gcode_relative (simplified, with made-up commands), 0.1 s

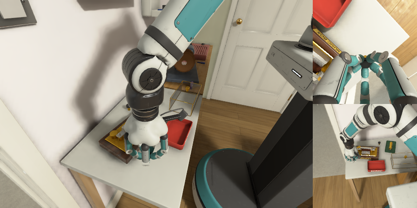R 534 364 83, 0 -1 -100, 34 94 -1, 19, tips 0 -16 147, 17 -5 146, 11 15 146, -10 14 147, -15 -5 146. Camera 447 606 443, 20 -78 -59, -96 -27 2

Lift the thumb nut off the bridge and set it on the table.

G91 G1 X-7.5 Y3.5 Z-2.4 A-0.1 B0.0 C-9.3 S3.8
